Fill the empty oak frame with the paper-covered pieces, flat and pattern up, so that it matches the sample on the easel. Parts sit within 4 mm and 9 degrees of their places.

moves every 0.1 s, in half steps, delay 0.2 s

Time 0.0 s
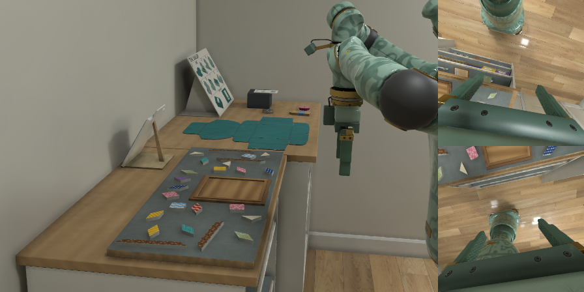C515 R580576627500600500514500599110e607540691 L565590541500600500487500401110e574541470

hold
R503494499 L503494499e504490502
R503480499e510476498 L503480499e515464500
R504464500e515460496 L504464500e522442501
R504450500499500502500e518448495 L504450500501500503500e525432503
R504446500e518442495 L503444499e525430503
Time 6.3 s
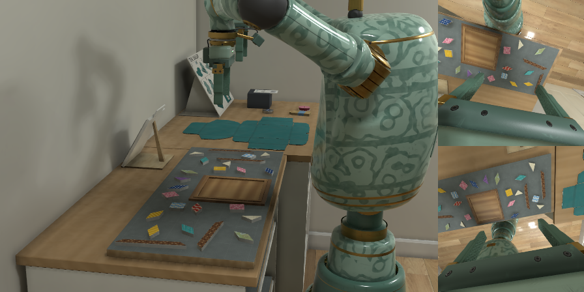C515 R517553687501600500514500599110e553515750 L502567602499600500486500401110e521508533

R489516539444522498500 L495510496500518500500
R484522548429534500500 L493514492500526500500
R479522550420544500500 L492518490500530500500
R473522545419550500500 L491520487500532500500
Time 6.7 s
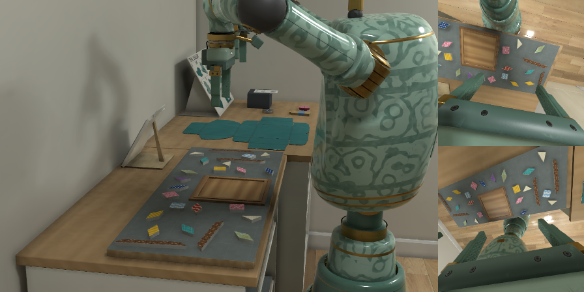C515 R515556694501594467527531591110e566531763 L501569601499600500476500403110e520512531

R466520539423552500500 L492520485500532500500
R459518536428556498500 L490520484500532500500
R455516534432560495500 L491520487500530500500
R450518532435562492500 L491518487500530500500
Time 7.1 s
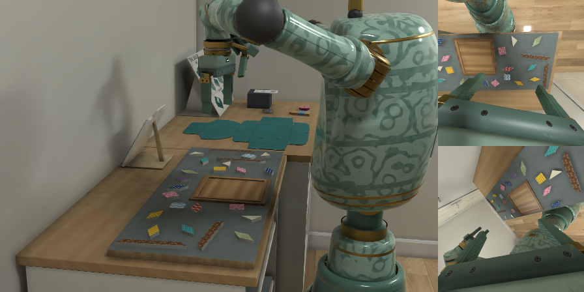C515 R508561703480561423554572544110e589544770 L499573598499600501453500411110e519517529

R445520532439564489500 L491518487500532500500
R439522531442566486500 L489520486500532500500
R437524530447566482500 L489520486499530502500
R434526529452564475500 L491518487500530500500
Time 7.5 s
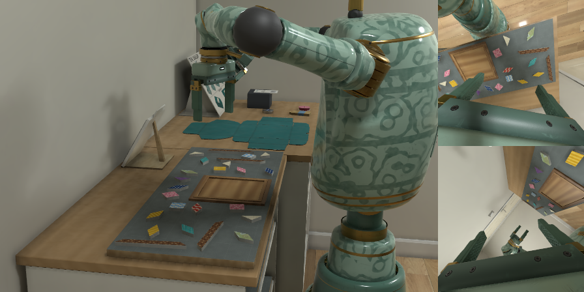C515 R497565710446526420565573480110e598546770 L497578596500600501434500425110e519523527

R431528525456562471500 L491518487500532500500
R432530519462558469500 L491520487500530500500
R433530515467554467500 L490518489500528500500
R434526514469552463500 L490518489500530500500
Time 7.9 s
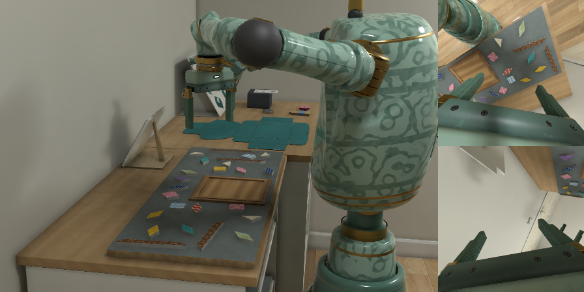C515 R482571717417516446555545429110e594548770 L495582593500600500418500442110e519528525

R436528514471552458500 L491518487500530500500
R439530512476550451500 L491520487500530500500
R445528510478546448500 L491520487500532500500
R453524507482542443500 L491520487500532500500
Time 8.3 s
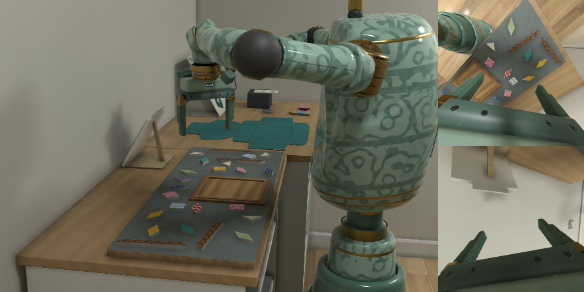C515 R468577721409533475531513406110e579545768 L492586590500600500408500462110e519532523

R462520506486540440500 L491518487501530503500
R473514505487540437500 L491518487502530501500
R485510504488538435500 L491520487500532500500
R492504503488536435500 L490520489500532500500
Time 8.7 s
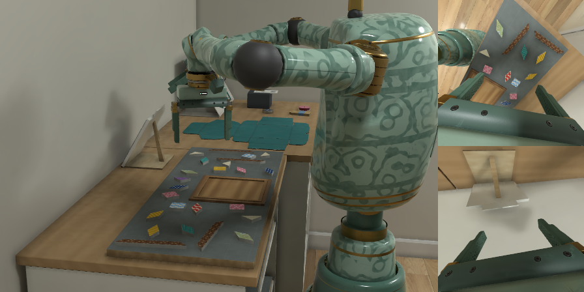C515 R458583724426567496500494400110e560535761 L490590587500600500401500485110e519537521

R502500501488536435500 L490520489500530500500
R508494497491530443500 L492516490500526500500
R511492496492522455500 L493512490500522500500
R508494497495516469500 L496508494499514502500
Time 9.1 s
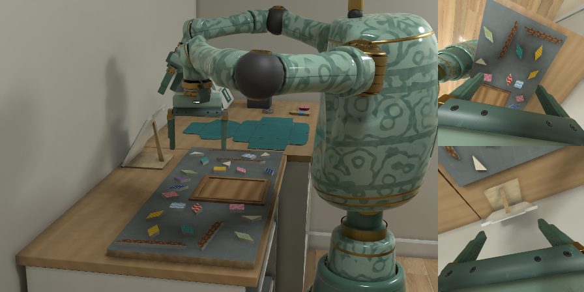C515 R458585725465594503470492405110e544527748 L488595585501600500400501508110e520541520

R505496498496510480500 L499502497501506503500
R504496500498506490500 L503500499502502501500
hold
hold
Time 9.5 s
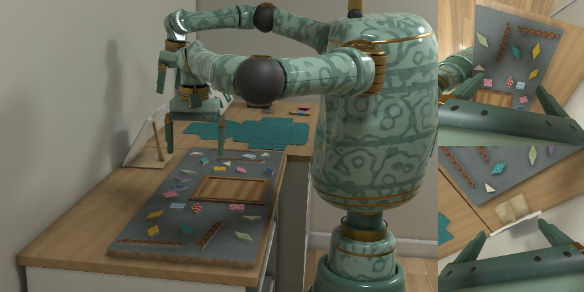C515 R459584725486599502459496409110e538526741 L487596583500600500401500517110e520542520

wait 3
R501498498
hold
hold
R503500495500502500460 L503502499500500500460
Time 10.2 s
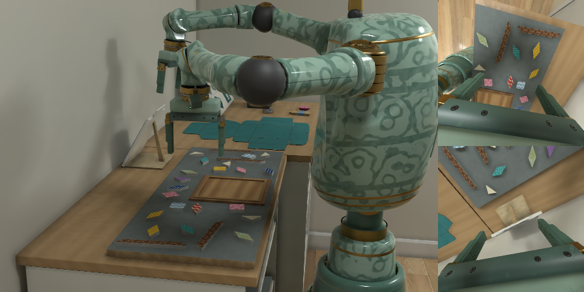C515 R459584725486599502458496409110e538526741 L487597583500600500401500517110e520542520

R509506486500508500460 L506506496500498500460
R520520463498522499460 L513516491500494500460
R531536437495538497465 L521526483500490500465
R540550415493552497500 L530538479500486500500
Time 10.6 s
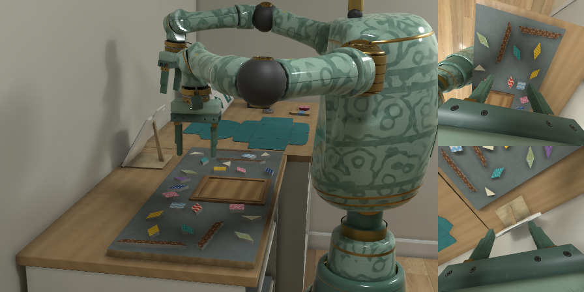C515 R461586721487599502451496413070e538526741 L488598583500600500401500515049e521543519

R546556402493560497500e486486478 L533544476500484500500
R544560397493564497500e478484466 L536546475500484500500
R539560397491564496500e471492458 L537546473500484500500
R531560400491564496500e465506453 L536548475500484500500
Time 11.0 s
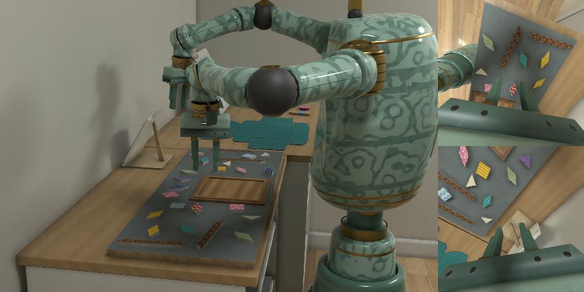C515 R470598701490599502419493441035e536523737 L495607578500600500400500504035e527547513

R524560401493566497500e458520448 L536548475500484500500
R517564402495566496500 L536548475500484500500
R510562403495566496500 L536546475500482500500
R500558405495566496500e461542427 L536546475500482500500
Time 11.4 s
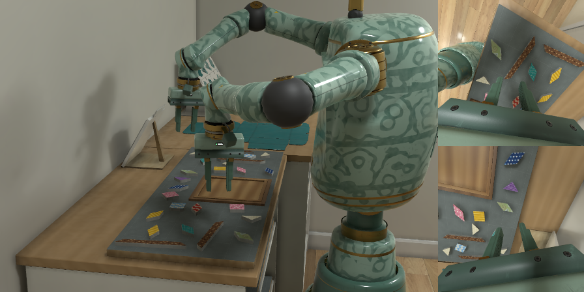C515 R476612680494600502401494486035e527527725 L503618572500600500400500492035e533551508

R495560407495564496500 L539546474500484500500
R488562408497564497500e472558418 L536546475500484500500
R484560411497564497500e477564417 L533546476500484500500
R483550424496556498500 L530536479500486500500
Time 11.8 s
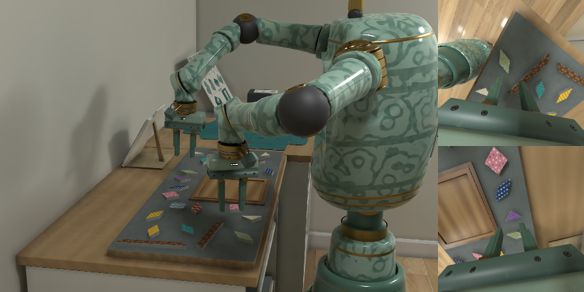C515 R475625660498600501406498534035e520537707 L510628567500600500402500479035e540554504

R485536442498542499500 L525526483500490500500
R490522464500526500500 L516516490500494500500
R494514484500514500500 L506510496
L503506499
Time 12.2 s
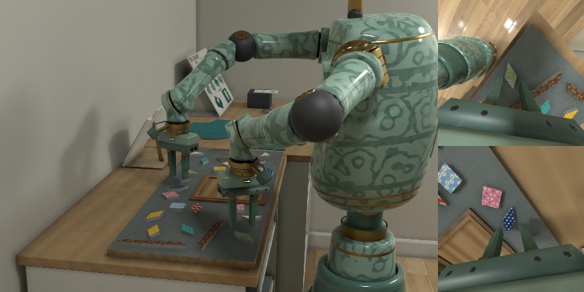C515 R472634646500600500421500562035e518546693 L515635563499600500404500471035e545555502

R500502500
hold
hold
hold
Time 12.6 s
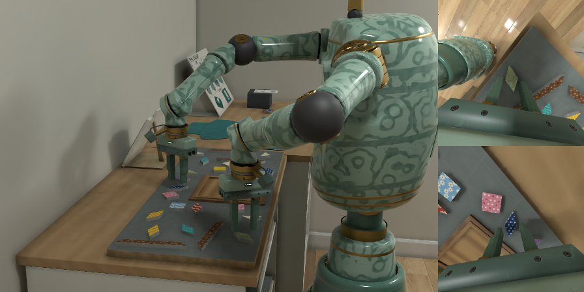C515 R472635645500600500423500564035e518547692 L516636563500600500404500471035e545555502

hold
R501498503 L501498503
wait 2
R500500500
hold
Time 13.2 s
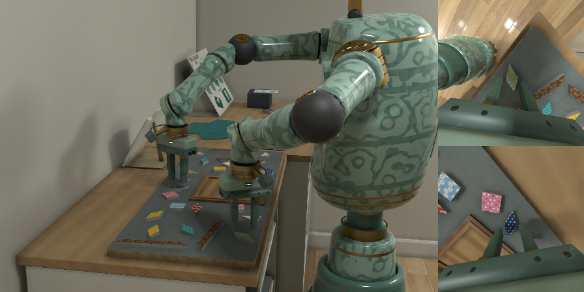C515 R472635646500600500423500564035e518547692 L516636563500600500404500471035e544555502

hold
R501508498499500502500
R499516497498500504500
R501518498
R500512500
R500508500
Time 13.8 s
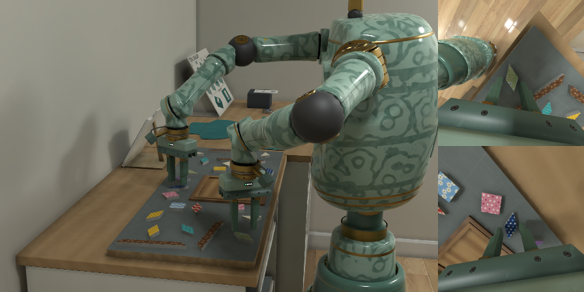C515 R472637645499600499423500564035e518549692 L516636563500600500404500471035e544555502

R500508500
R502506501
R502502501500500500486
hold
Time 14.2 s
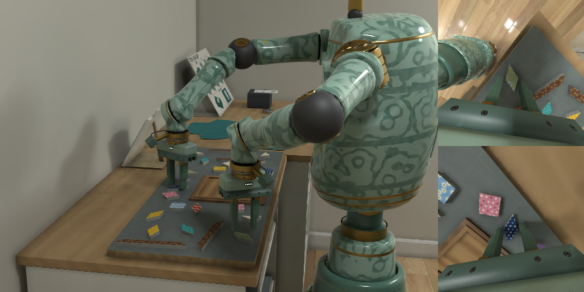C515 R472639645499600499423500564035e518550692 L516636563500600500404500471035e544555502

hold
hold
hold
R504486500500504500495
R511474501500510500500
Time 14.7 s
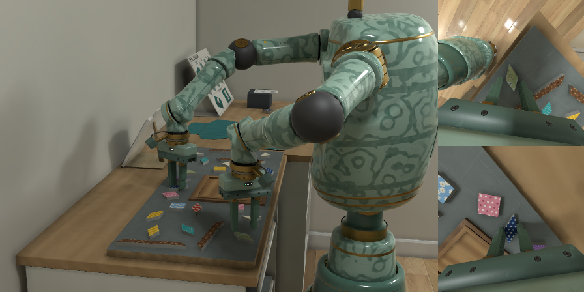C515 R472639645499600499423500564025e518550692 L516636563500600500404500471035e544555502

R530468503500528500500e501464527
R550470506500548500500e502460538
R567476507498564499500
R579484510499574497500e506452534
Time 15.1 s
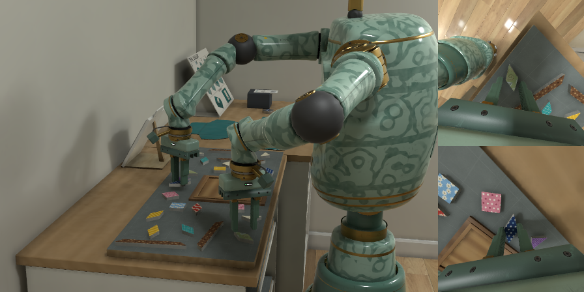C515 R476634646498600499433499575025e518543697 L515636563500600500404500471035e544555502

R584492510499580497500e507460528
R582498509499580497500e507474528
R571506509499568497500e504488520
R558514507501554498500e502500514
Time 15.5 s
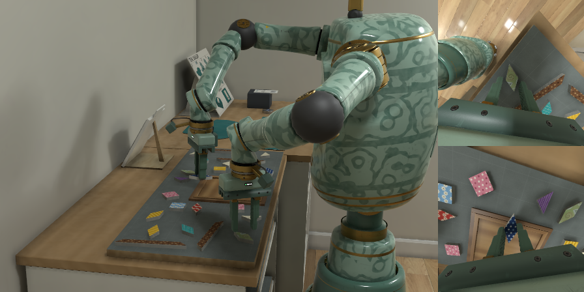C515 R492632648498600499482500598025e519534703 L516636563500600500404500471035e544555502

R536514503500532500500e500510509
R517512501500516500500e500514509
hold
R502502501
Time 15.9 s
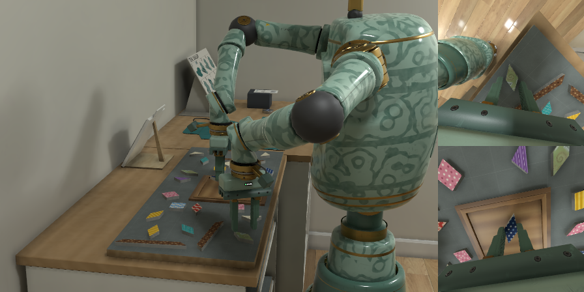C515 R503634649498600500515501599025e520536706 L516636563500600500404500471035e544555502

hold
hold
R501508503 L500510500497498501500
R500518504 L499520497
R501518503 L499520497
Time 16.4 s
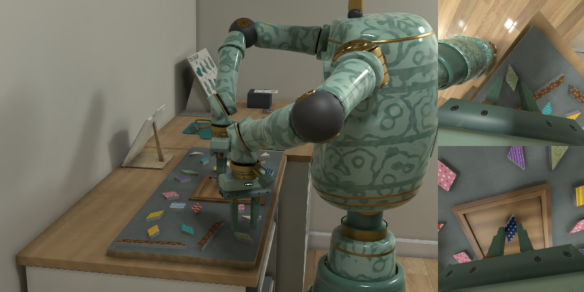C515 R503635649499600500517501599025e519537706 L516636563499600500404499471035e544556503

R502512501 L501514498
R503506499
R500502500500500500510 L500500500500500500486
R500500500500500500506
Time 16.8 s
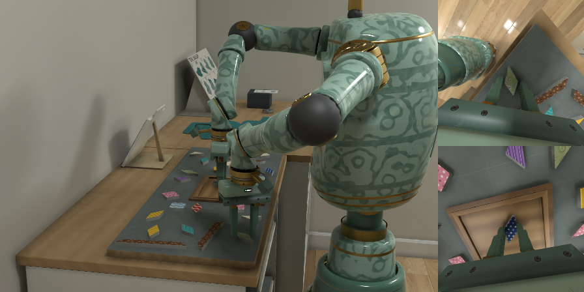C515 R503639650499600500517500599025e519539706 L515640563499600499404499471035e543557503

hold
hold
R502496501 L501498503
R499486502 L501488507500500500495
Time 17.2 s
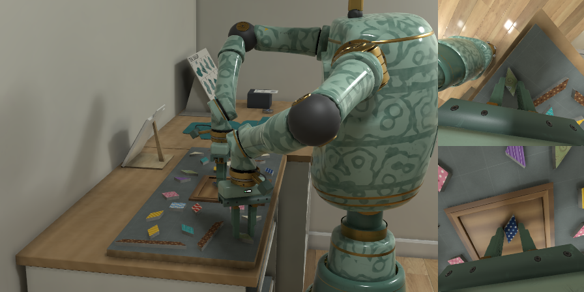C515 R503639650499600500517500599031e519539706 L515640563499600499404499470025e543557503

R495476506500500500504 L500476515500502500500
R487470518 L500468542500508500500
R476470533 L499470572500514500500
R466478544500498500500 L497474602500518500500
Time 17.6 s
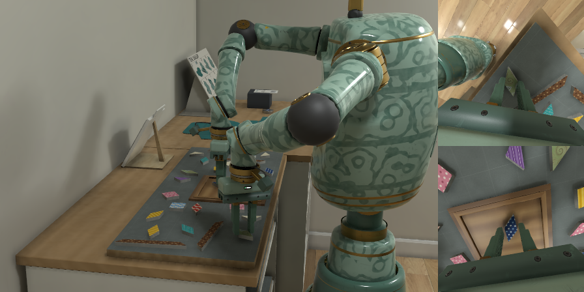C515 R502635651499600500517500599035e520536708 L515636565499600499404499472025e540557505

R461488550 L495480619500522500500
R459496554 L497488624500524500500e399516603
R459498554 L497496624500522500500
R460500552 L497498624500522500500
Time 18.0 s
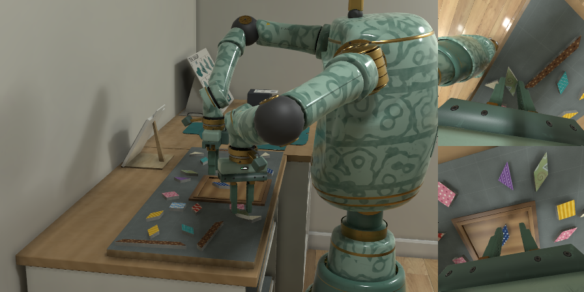C515 R495631660499600500516501599035e522535716 L514631588499600499401499486025e520561522

R458500553500498500500 L497500624503524499500
R459506554 L497502624503524499500
R460512552 L499502621502522501500
R466518544 L498508605502518501500
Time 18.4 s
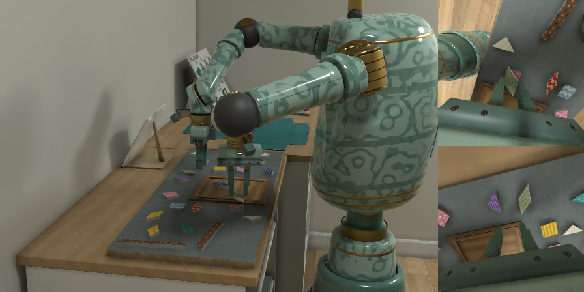C515 R485632672499600499515501599035e524539722 L513632615500600498400500503025e506564549

R473518534 L497516582502514501500
R484514519 L499516550503510499500
R494510508 L501512522
R499506502502500501500 L499506506
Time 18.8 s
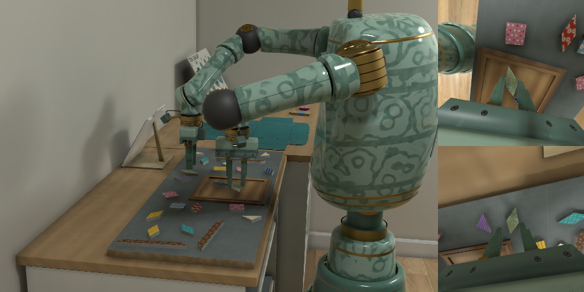C515 R478635680499600499515501599035e525543724 L512634635499600498401500516025e504566567

hold
hold
hold
hold
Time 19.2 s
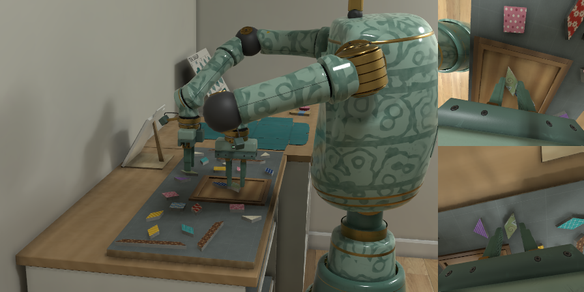C515 R478637681499600500515500599035e524544724 L512635637500600499401500517025e504567567

hold
L501500498
R501498498
L501500498
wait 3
R500506500 L500508500501500503500
R498512499 L499516502
R498514499 L499518502
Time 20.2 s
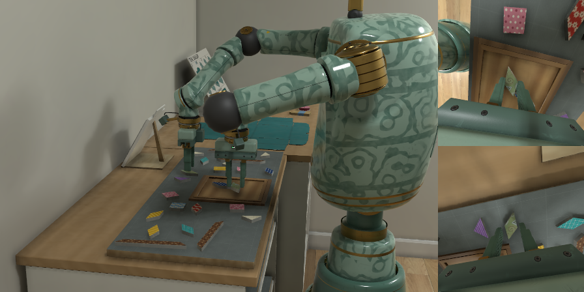C515 R478637681499600500515500599035e524544723 L512635637500600499401500517025e504568567

R500512500 L500512500
L500506500
R502500501500500500486 L500502500500500500510
L500502500500500500506
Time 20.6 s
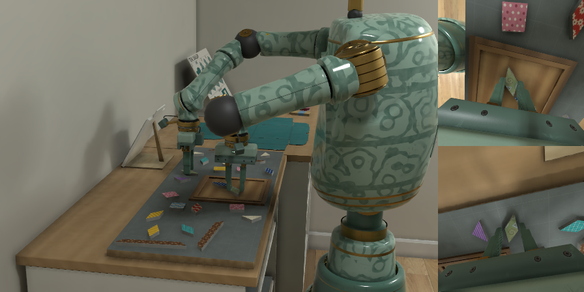C515 R477640681499600500515500599035e524546723 L512639637499600499401499517025e505570567

R500500500
hold
R503498499 L503496499
R503486497500496500495 L498486495500498500500
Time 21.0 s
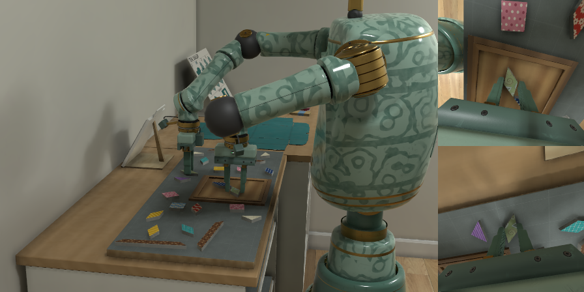C515 R477640681499600500515500599025e524546723 L511639637499600499401499517031e505570567

R507474494500488500500 L491474487500498500504
R516468485500466500500 L476468467500494500500
R527470475500444500500 L460470444500490500500
R535474468500424500500e504484506 L443480423500486500500
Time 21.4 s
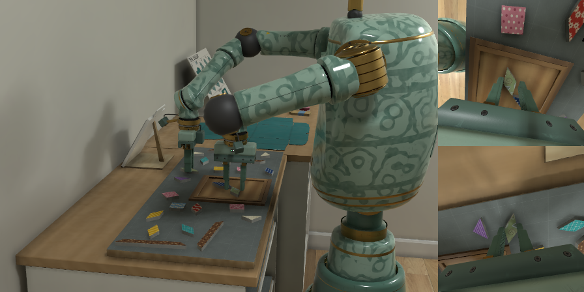C515 R479636680499600500508500600025e525544724 L510636635499600500401499516035e504567563

R542480462500410500500e500490500 L434488410500484500500
R545488459500404500500 L429494405500482500500
R545496459500404500500 L429498405500484500500
R545500461500406500500 L429500405497484501500
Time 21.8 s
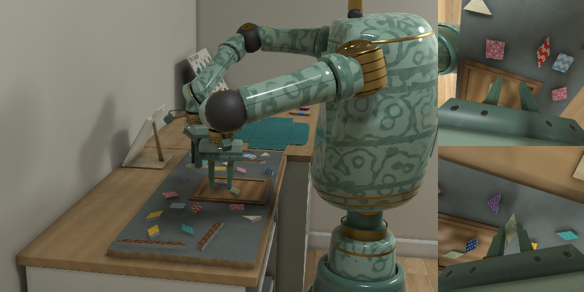C515 R486631673498600500451500587025e525542725 L498632618499600500400499505035e507563546

R545500461502406501500 L429500405497482501500
R545498459502404501500 L429500405500482500500
R545498459501404498500 L429500405500484500500
R546502462501406498500 L429504405499484502500
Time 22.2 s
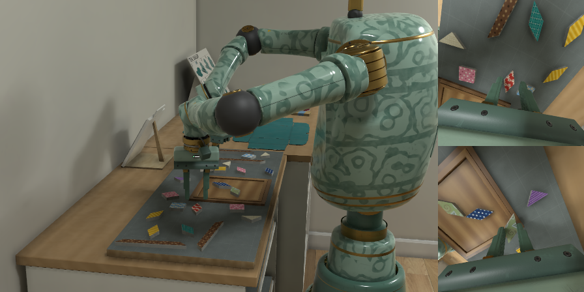C515 R496631664498600500406498533025e525544724 L482632597499600499400499492035e513561532

R544504463500408500500 L432510409499482502500
R539512468500420500500 L441516422499484502500
R530516474500436500500 L454518439499488502500
R517516486500460500500 L471516462
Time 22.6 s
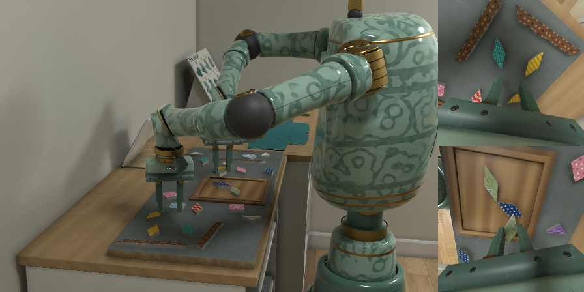C515 R506632656499600499406499465025e524548721 L468633577500600499402499479035e517561527

R510512493500482500500 L486512483
L495506496
L500500500500498500500
R500500500500500500500
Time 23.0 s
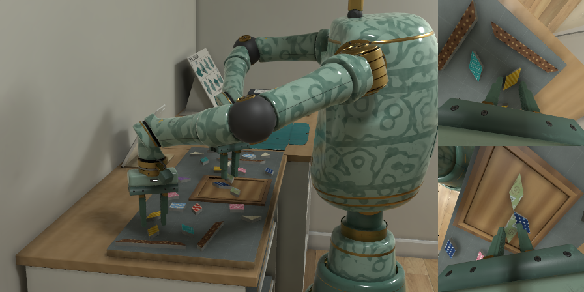C515 R509635653499600500418499443025e523551720 L463636569499600499403499476035e517562527

hold
hold
hold
L501500503
hold
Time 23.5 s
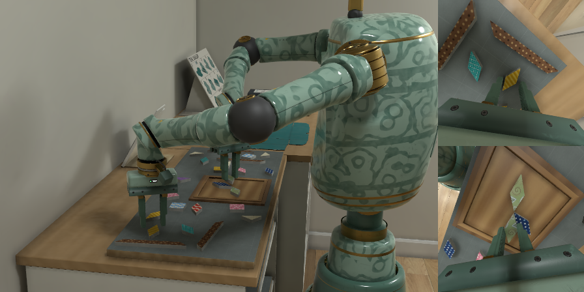C515 R509635653499600500418499442025e523551719 L463636569499600499403499475035e517562527

hold
hold
R502508501 L503506499
R504516502498500499500 L501512498500502500500
R502514501 L501514498
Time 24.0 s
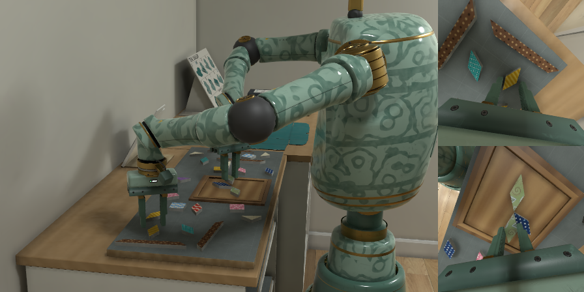C515 R509636653499600500418499443025e523552719 L463637570499600499403499475035e517563527

R498506499 L502512501
L502506501
R501500498500500500510 L500500500499500502486
R500500500500500500506
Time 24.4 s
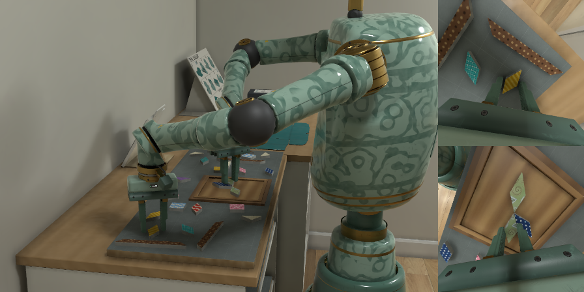C515 R509638653500600499418499443025e523553720 L463640570500600499403499476035e517564528

hold
hold
R502496501 L502498501
R504486502 L505486504500502500495
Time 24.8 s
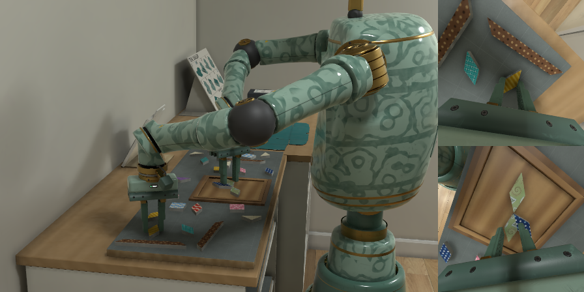C515 R509638653500600499418499443031e523553719 L463640569499600499403499476025e517564527

R506474505500504500504 L508474512500506500500
R517470515500512500500 L521468536500516500500
R528472526500520500500e509468524 L535470563501528498500
R538482537500528500500 L546474585499540497500
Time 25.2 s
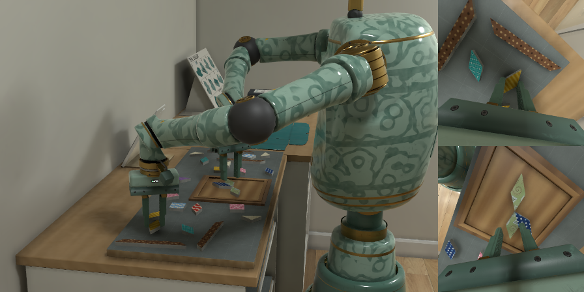C515 R511634655500600499416499446035e524550722 L464635573499600499402498482025e517562527

R542492542500532500500 L554482598498546499500
R546498543501534498500 L558490604500550500500
R546498543501534498500 L557496606500550500500
R546498543500534500500 L557498606501548498500
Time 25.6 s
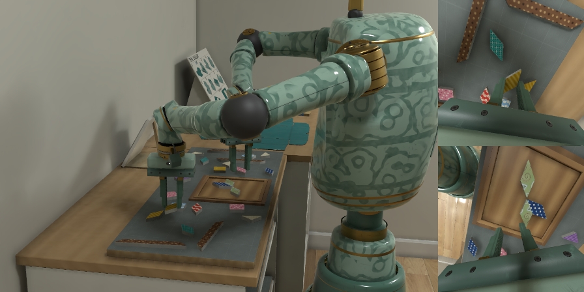C515 R519631664499600499406499466035e528546730 L475631593499600499401499514025e512562534

R546500543500534500500 L558498604501548498500
R546500543501534498500 L559500605500550500500
R546500543501534498500 L558500604500550500500
R546504543500534500500 L557500606502548501500
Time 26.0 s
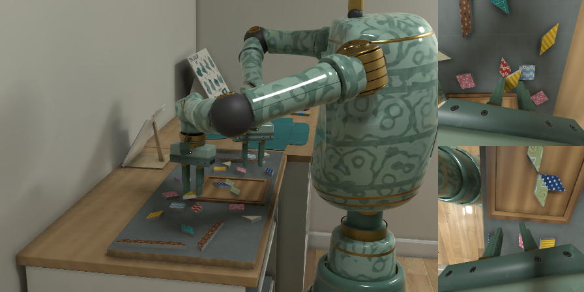C515 R529631673499600499400499491035e534545739 L487631616499600499413500549025e507565549

R544510543500534500500 L555502600502548501500
R538516537501530498500 L548510586500542500500
R530518530501522498500 L539516569501532498500
R518516517500514500500 L524516542503520499500
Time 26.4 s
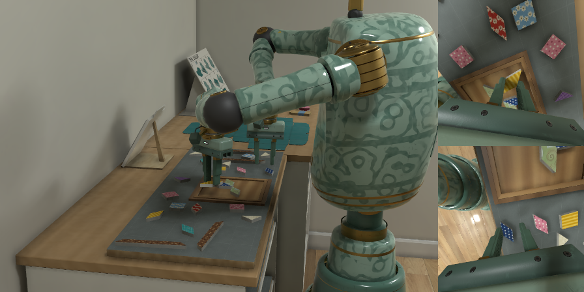C515 R537633682499600499401500516035e542547748 L498633638498600499435500576025e504568567

R510512507 L511512518502508501500
hold
L502502501
R500500500
